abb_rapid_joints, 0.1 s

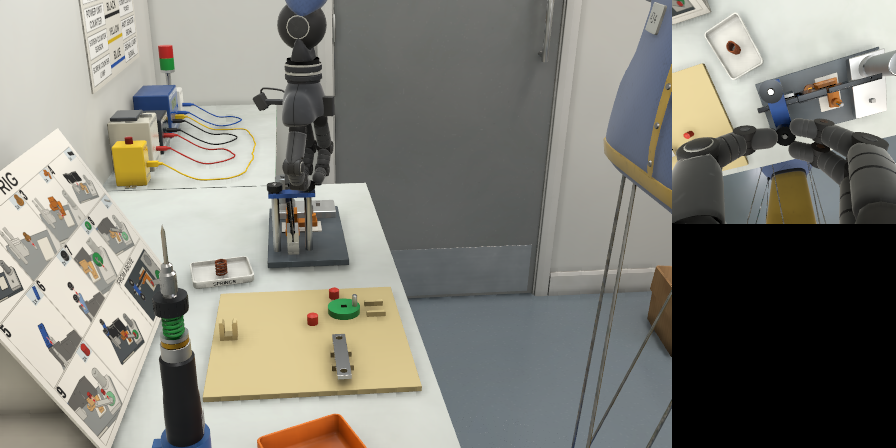R joints 115 31 -124 117 -62 10 -82, 671 -134 136, -1 1 -100, -27 -96 -1, 13, tips 0 -19 158, 15 16 160, -15 17 161. Torso joints 687. Camera 622 989 520, 0 -93 -38, -100 0 -1
MoveAbsJ [114.8,31.0,-123.7,117.1,-62.2,10.0,-82.0], vmax, fine, tool0;
g_MoveTo 12.9;
Set_thumb [0.0,-19.0,158.4];
Set_index [15.2,16.0,160.2];
Set_middle [-15.2,16.7,160.5];
Set_torso [687.0];

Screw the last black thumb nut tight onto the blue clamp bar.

MoveAbsJ [113.6,31.4,-122.2,116.6,-63.7,9.9,-58.5], vmax, fine, tool0;
g_MoveTo 0.0;
Set_thumb [0.0,-13.4,156.1];
Set_index [15.2,10.9,157.9];
Set_middle [-15.2,10.6,158.1];
